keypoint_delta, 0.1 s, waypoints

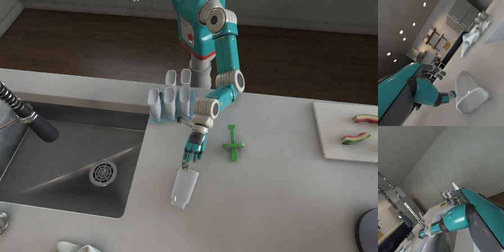R -148 401 685, -26 -12 -96, -95 -14 28, 63, tips 10 -8 81, 14 69 82, 3 70 83, -8 70 80, -19 69 68. L -9 615 239, -17 82 -55, 24 58 78, 30, tips 10 -11 82, 15 -51 83, 4 -51 83, -7 -26 44, -14 -26 39. Camera 695, -1 86 50, 100 1 0

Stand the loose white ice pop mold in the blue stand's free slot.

R500502499500497501500496501 L500520499499497499501503505t500500500i500500500r501500500l499500500
